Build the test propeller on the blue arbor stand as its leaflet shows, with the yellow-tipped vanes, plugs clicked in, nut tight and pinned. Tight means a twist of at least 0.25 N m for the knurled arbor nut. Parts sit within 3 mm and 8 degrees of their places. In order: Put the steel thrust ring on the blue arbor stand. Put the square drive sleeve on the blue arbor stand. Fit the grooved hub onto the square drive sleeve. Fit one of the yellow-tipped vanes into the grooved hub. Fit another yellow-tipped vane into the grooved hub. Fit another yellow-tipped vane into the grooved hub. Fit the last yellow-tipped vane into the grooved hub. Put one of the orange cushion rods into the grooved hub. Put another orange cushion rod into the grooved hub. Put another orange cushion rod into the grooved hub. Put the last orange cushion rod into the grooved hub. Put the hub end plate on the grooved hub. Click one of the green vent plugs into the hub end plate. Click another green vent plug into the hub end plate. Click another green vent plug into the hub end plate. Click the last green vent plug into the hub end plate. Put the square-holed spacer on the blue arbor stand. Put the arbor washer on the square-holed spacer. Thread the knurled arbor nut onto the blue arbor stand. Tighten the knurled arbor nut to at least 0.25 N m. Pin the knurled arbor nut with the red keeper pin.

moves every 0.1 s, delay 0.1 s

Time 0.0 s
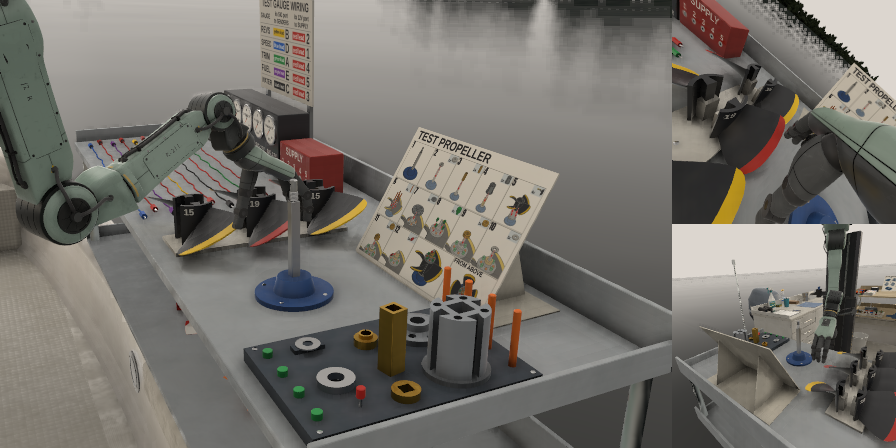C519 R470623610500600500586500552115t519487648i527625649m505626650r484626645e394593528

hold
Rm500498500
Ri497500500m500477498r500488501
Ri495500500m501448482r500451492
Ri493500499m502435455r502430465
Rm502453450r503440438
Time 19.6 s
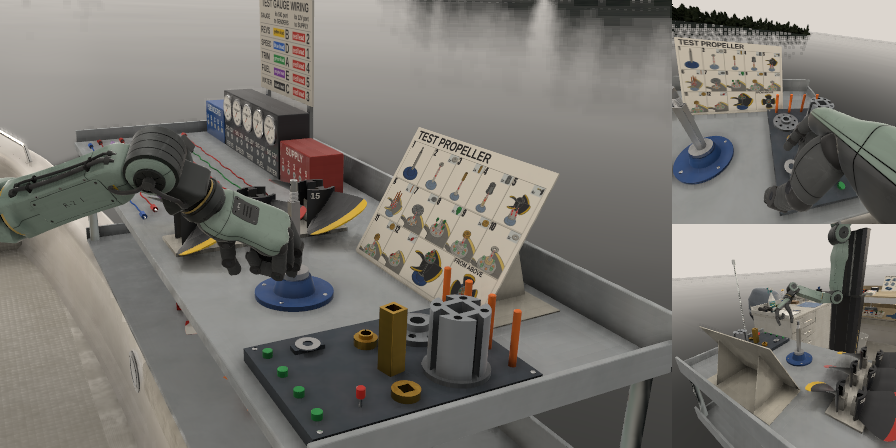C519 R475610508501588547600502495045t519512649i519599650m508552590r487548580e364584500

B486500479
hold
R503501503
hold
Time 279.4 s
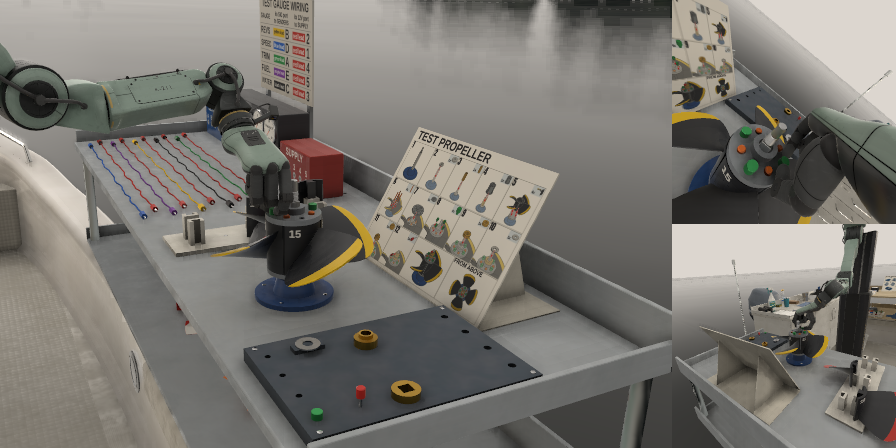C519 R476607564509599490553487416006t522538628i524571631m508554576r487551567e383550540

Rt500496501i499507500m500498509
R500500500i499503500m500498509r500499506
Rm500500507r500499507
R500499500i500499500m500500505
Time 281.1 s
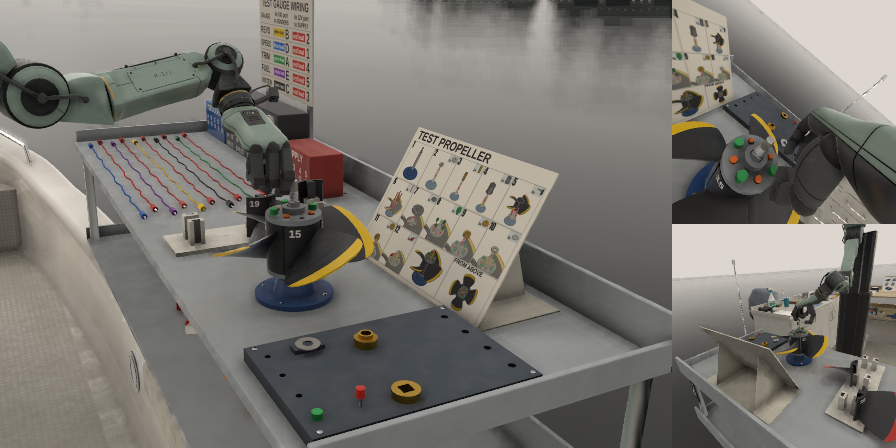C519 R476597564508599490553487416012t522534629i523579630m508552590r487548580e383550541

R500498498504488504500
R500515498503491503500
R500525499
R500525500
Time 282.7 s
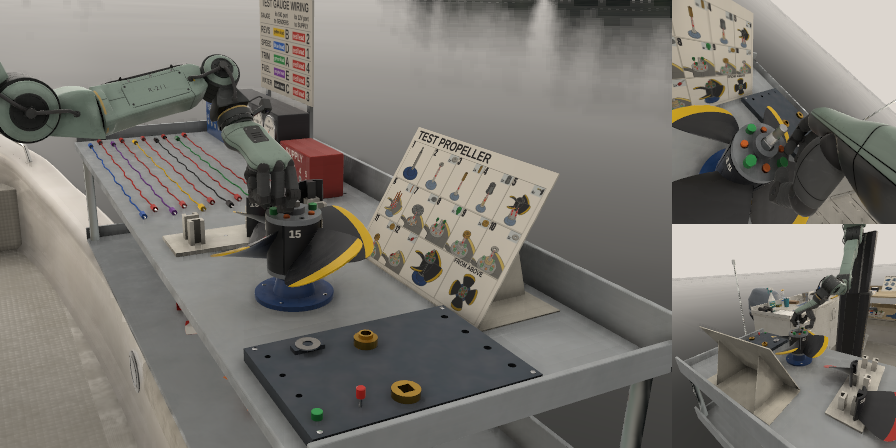C519 R476606564503600495566494425012t522534629i523579630m508552590r487548580e381555536

hold
R500500500t500502500i500498500
Rt500505500i500495500
hold
Ri501495500
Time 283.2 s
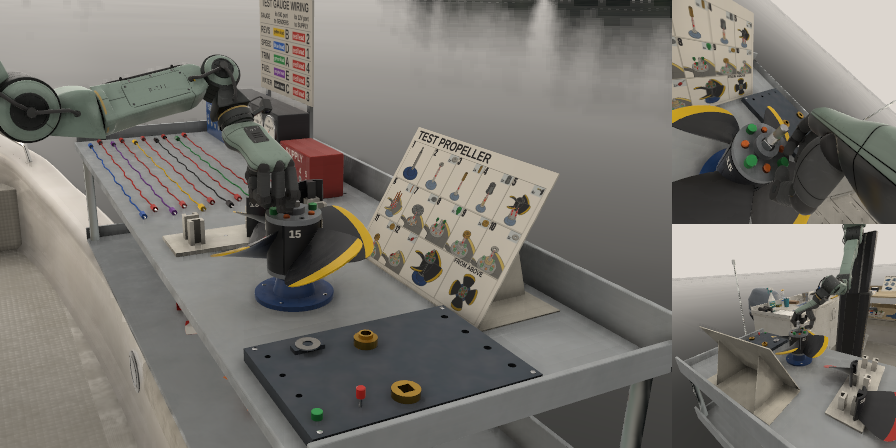C519 R476606564503600495566494425008t522537629i524576630m508552590r487548580e381554536

Ri501495500
Rt500501500i501495500
Rt500501500i500495500
Rt500503500i500501500
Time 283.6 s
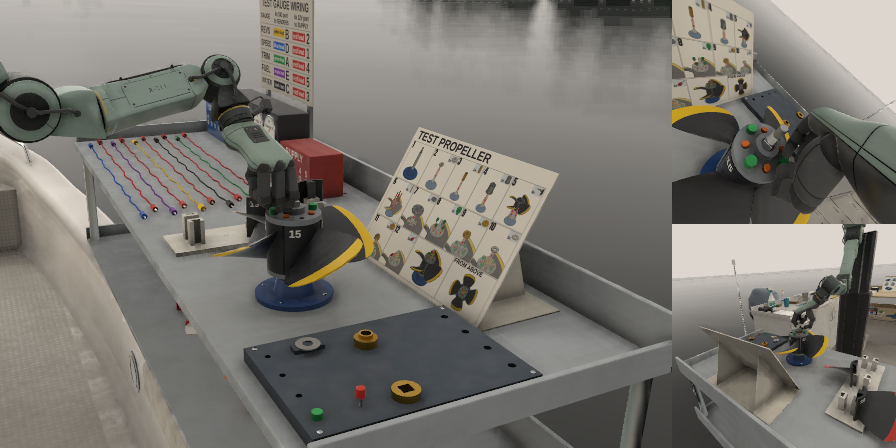C519 R476606564504600495566494425003t522540629i524571631m508552590r487548580e381554536

Rt500504500
Rt500501499i500498499
Rt501502498i501494498m500500498r500500498
Rm500500497r500500497
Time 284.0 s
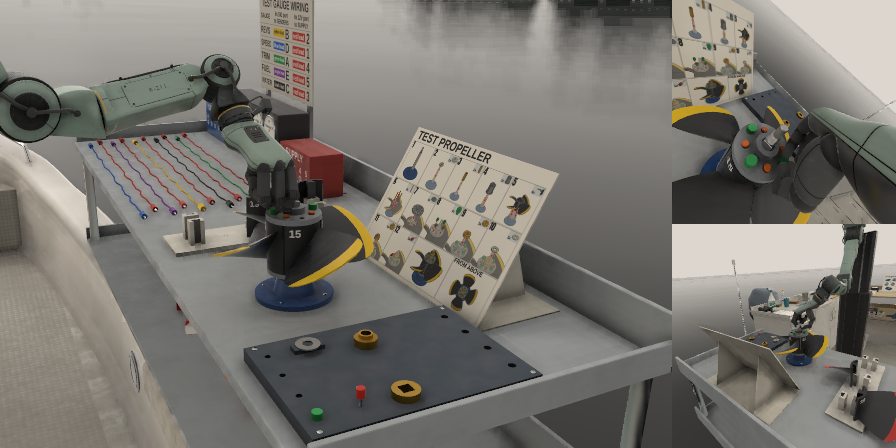C519 R476606565504600495566494425001t522542629i524571631m508552590r487548580e381554536

Rm500500496r500500496
R500499500t500503499m500500497
R500496501m500500497r500501497
R500491501
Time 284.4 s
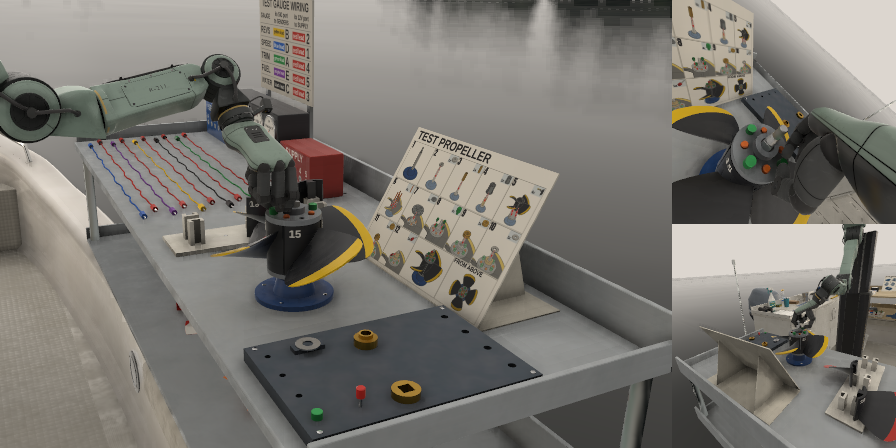C519 R476605564503600495566494425002t522540628i525569631m508552585r487548576e381554536

R499486500t500505498i500495498m500500498
R499479499m500501498r500500498
R499475500500502500500t501504498i501495498m500501497r500501498
R499482499500507500500t501504499i501496499m500501497r500501497
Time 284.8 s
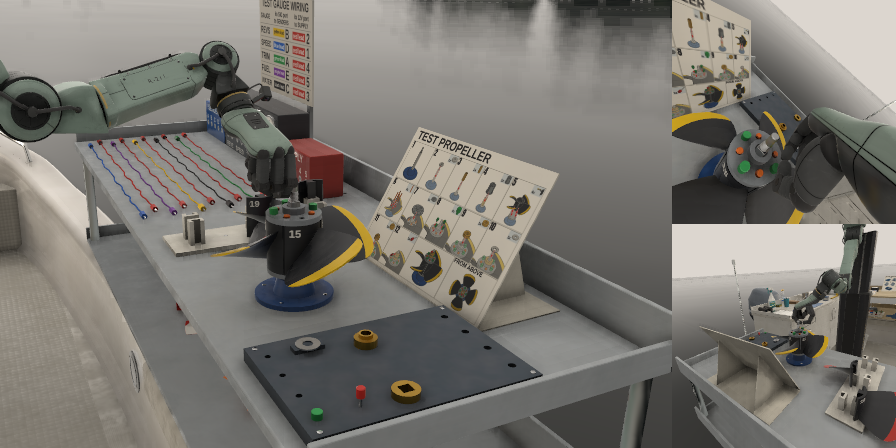C519 R476598564504600496566494425000t522545627i525565629m508553582r487549573e381554536

R500493499500508500500t500500502i500500502m500499508r500499507
R500499500499505500500t499502502i499499502
R500500500t499502502
R500500500500500500500t500504501
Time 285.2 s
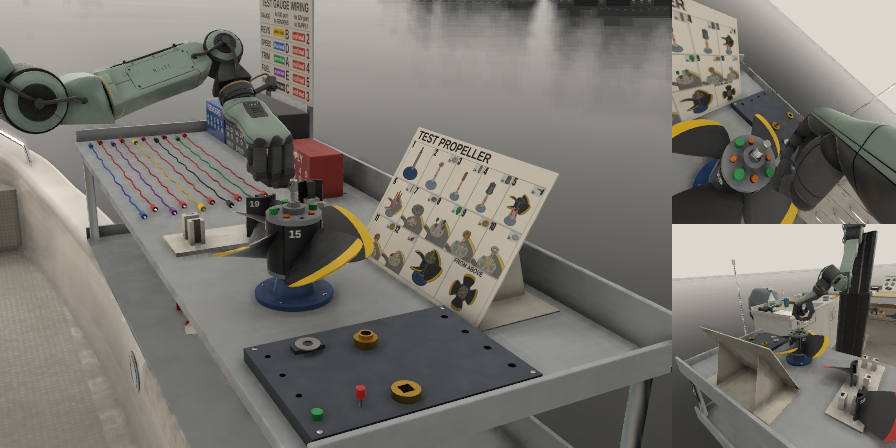C519 R475595564504600495559494419000t522546628i525564631m508552589r487549579e383551538

Rt500501499i500498499
Rt501502499i501497499m500500498r500500498
R500499500500497500500t500499499i500500499r500500499
R500497501500493500500t500494500i499507500m500501499
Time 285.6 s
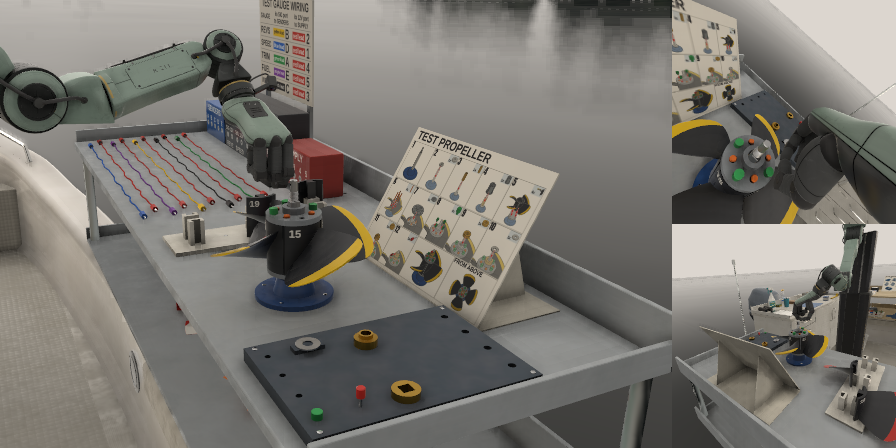C519 R475595564504600495559494420000t522547629i525563631m508552589r487549579e383551538

R500506501500493500500t500488502i498514500m500500501r500500501
R500520501t500488500i498514500
R500525500500499500500r500500501
R500521500
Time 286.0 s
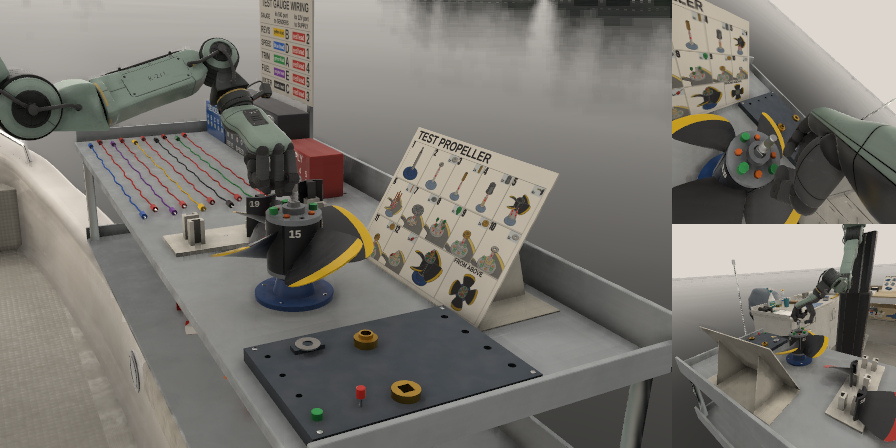C519 R475600565504600495565494424010t522536629i523577631m508552589r487549579e382554537

R500514500
R500509500
R499504500
R499502500
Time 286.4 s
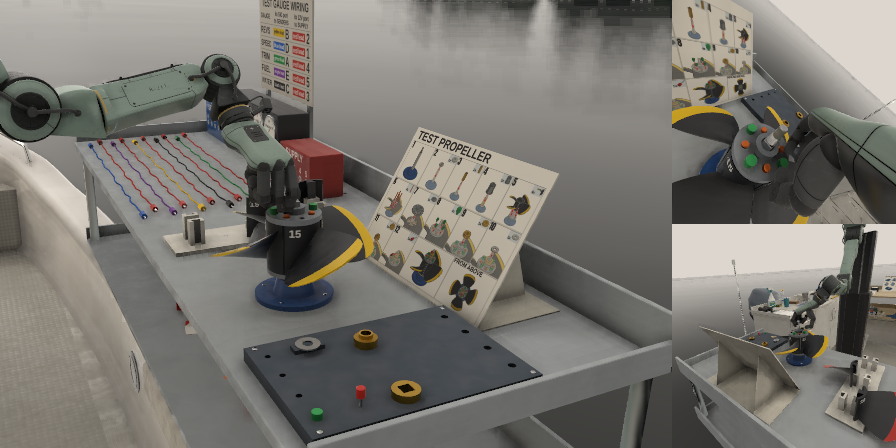C519 R476606565504600495566494425012t522534629i523579630m508552589r487549579e381554537

hold
hold
hold
Rt500502500i500498500
Rt500505500i501495500
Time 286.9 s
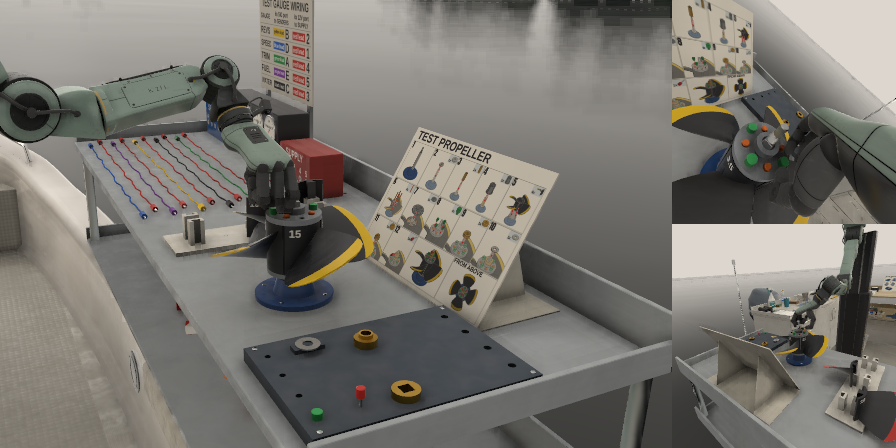C519 R475606565504600495565494425012t522534629i523579630m508552589r487549579e381554536

hold
Ri501495500
Ri500495500
Rt500501500i500495500
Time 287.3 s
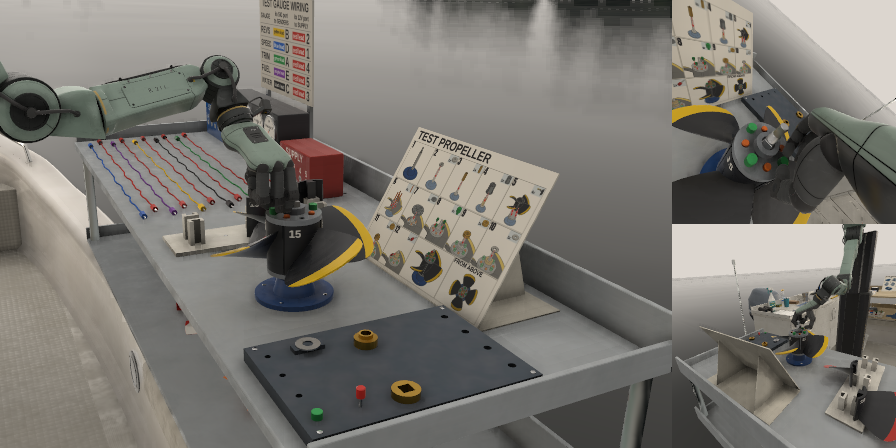C519 R475606565504600495565494425005t522539629i524573631m508552589r487549579e381554536

Rt500502500i499500500
R500500500t500503500i500501500
Rt500504500
Rt500500499i500498499
Rt501502498i501495498m500500499r500500498
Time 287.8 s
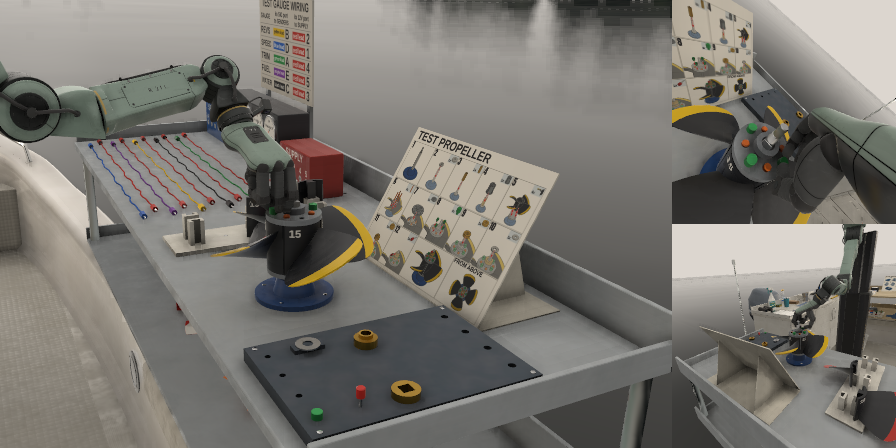C519 R475606565504600495566494425002t522542629i524572631m508552589r487549579e381554536

Rm500500497r500500497
Rr500500496
R500498500m500500497
R500495500m500500497r500501498
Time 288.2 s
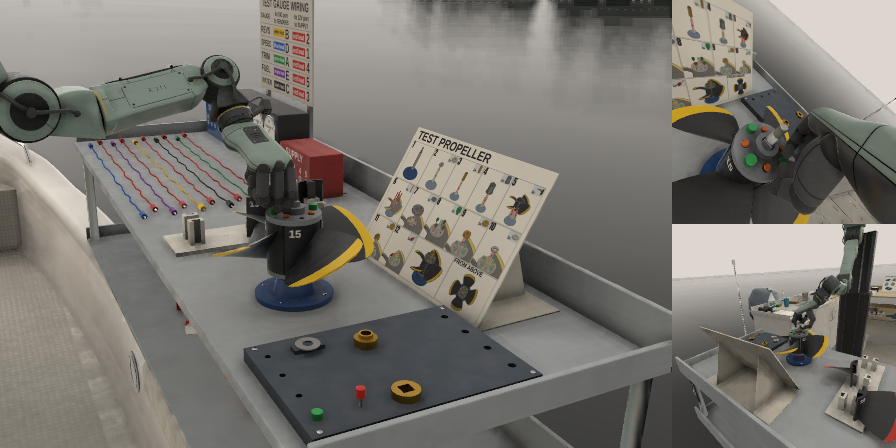C519 R476606564504600495565494425001t523541628i524570630m508552586r487549576e381554536

R500490500t500503499
R500485500t500504499i501496499m500501498r500501498
R500478500t500505498i501495498m500501498r500500498
R499477500500502500500t500504499i500496499m500501497r500500498
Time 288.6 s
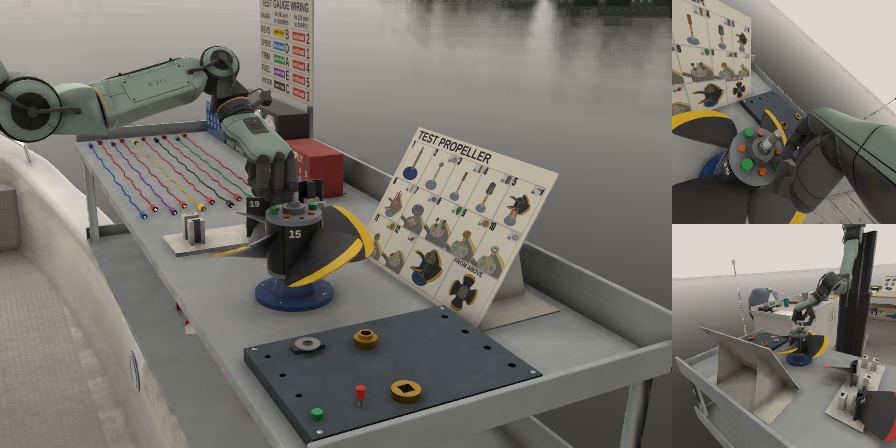C519 R476601565504600495566494425000t523544627i525567629m508553583r487550574e381554537

R500485499500508500500t499498502i499502502m500500501r500500501
R500495499500508500500t499500502i499499502m499499508r500499507
R501499500t499502502i500497502
Rt500504500
